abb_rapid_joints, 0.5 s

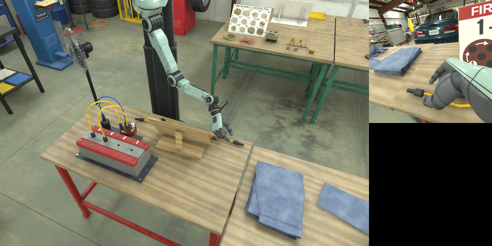R joints -50 26 69 -32 -47 98, 610 545 41, 24 66 -71, 94 -35 0, 24, tips 19 26 149, 20 86 150, 8 52 89, -14 49 80. Torso joints 669. Base. Camera 1749 381 1186, -73 -8 -67, -9 100 -2
MoveAbsJ [-50.2,25.5,68.5,-31.6,-46.9,98.3], vmax, fine, tool0;
g_MoveTo 23.8;
Set_thumb [19.5,26.3,148.9];
Set_index [19.8,86.4,150.0];
Set_middle [8.0,51.9,89.1];
Set_ring [-13.6,48.6,80.1];
Set_torso [669.0];
Set_base [0.0,0.0,0.0];

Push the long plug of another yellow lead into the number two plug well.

MoveAbsJ [-51.0,29.6,59.4,-35.5,-43.0,104.2], vmax, fine, tool0;
g_MoveTo 23.4;
Set_thumb [19.2,26.0,148.9];
Set_index [19.8,86.4,149.5];
Set_middle [8.0,52.0,89.4];
Set_ring [-13.5,48.1,80.5];
